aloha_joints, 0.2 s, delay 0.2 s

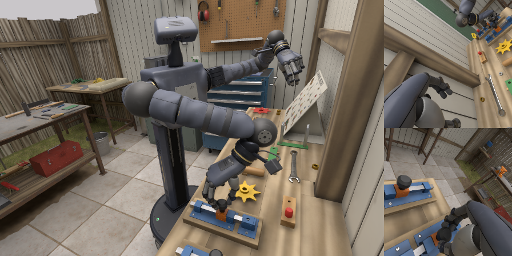R joints 105 21 -120 72 103 -108 164, 562 -237 84, -1 -1 -100, -51 -86 1, 23, tips 15 27 125, 24 65 126, 6 65 125, -10 43 56, -22 42 51. L joints 107 81 -72 124 96 -66 -3, 461 280 302, 38 5 -92, -66 72 -23, 47, tips 15 -16 124, 24 -78 126, 7 -78 125, -10 -40 66, -21 -39 59. Torso joints 642. Base. Camera 850 -530 508, -73 54 -42, 62 78 -8
[1.869, 1.420, -1.262, 2.167, 1.676, -1.150, -0.056, 0.49, 0.015, -0.016, 0.124, 0.024, -0.078, 0.126, 0.007, -0.078, 0.125, -0.010, -0.040, 0.066, -0.021, -0.039, 0.059, 1.840, 0.370, -2.102, 1.252, 1.790, -1.893, 2.859, 0.23, 0.015, 0.027, 0.125, 0.024, 0.065, 0.126, 0.006, 0.065, 0.125, -0.010, 0.043, 0.056, -0.022, 0.042, 0.051, 0.642, 0.000, 0.000, 0.000]

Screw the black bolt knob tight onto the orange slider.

[1.868, 1.420, -1.262, 2.166, 1.675, -1.150, -0.056, 0.50, 0.015, -0.016, 0.124, 0.023, -0.078, 0.125, 0.007, -0.078, 0.125, -0.010, -0.040, 0.066, -0.021, -0.039, 0.059, 1.843, 0.371, -2.104, 1.264, 1.773, -1.885, 2.831, 0.25, 0.015, 0.025, 0.125, 0.024, 0.066, 0.126, 0.006, 0.066, 0.125, -0.010, 0.043, 0.056, -0.022, 0.042, 0.051, 0.642, 0.000, 0.000, 0.000]
